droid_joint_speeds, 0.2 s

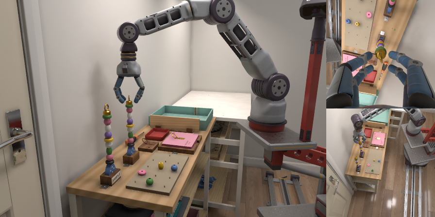R joints -10 36 74 0 70 17, 932 116 1040, 0 0 -100, 99 -12 0, 36, tips 18 -26 147, 18 26 147, -18 26 146, -18 -26 147. Torso joints 381. Base. Camera 899 1131 1243, -9 -97 -24, -100 10 -1

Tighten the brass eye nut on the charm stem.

[0.01, 0.09, -0.17, 0.02, 0.10, -2.09, 0.72, 0.000, 0.000, 0.000, 0.000, 0.000, 0.000, 0.000, 0.000, 0.000, 0.000, 0.000, 0.000, 0.000, 0.000, 0.000, 0.00]
